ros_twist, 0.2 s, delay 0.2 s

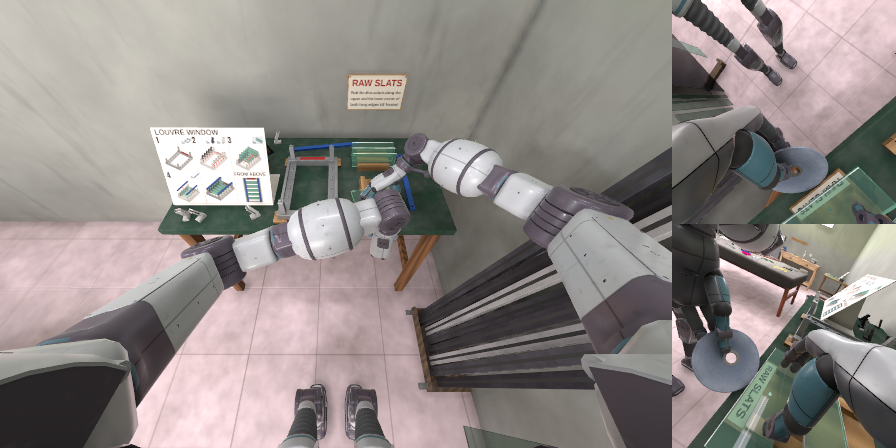R 685 -172 49, -20 0 -98, -11 99 2, 89, tips 24 1 153, 34 111 155, 10 111 153. L 539 -160 50, 67 -24 -70, 71 -7 70, 0, tips 18 -48 152, 34 -66 154, 9 -67 154. Base. Head 0 54. Camera 111 1 727, 58 0 -81, 0 -100 0

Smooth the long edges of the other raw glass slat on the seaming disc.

right_twist: {linear: {x: 0.000, y: 0.000, z: 0.000}, angular: {x: 0.00, y: 0.00, z: 0.00}}
right_gripper: {position: 0.085}
right_thumb: {thumb_x: 0.000, thumb_y: 0.000, thumb_z: 0.000}
right_index: {index_x: 0.000, index_y: 0.000, index_z: 0.000}
right_middle: {middle_x: 0.000, middle_y: 0.000, middle_z: 0.000}
left_twist: {linear: {x: 0.037, y: 0.071, z: 0.019}, angular: {x: 0.01, y: -0.03, z: 0.01}}
left_gripper: {position: 0.000}
left_thumb: {thumb_x: 0.004, thumb_y: 0.006, thumb_z: 0.000}
left_index: {index_x: 0.000, index_y: 0.000, index_z: 0.000}
left_middle: {middle_x: 0.000, middle_y: 0.000, middle_z: 0.000}
cmd_vel: {linear: {x: 0.000, y: 0.000}, angular: {z: 0.00}}
head: {pan: 0.00, tilt: 0.00}
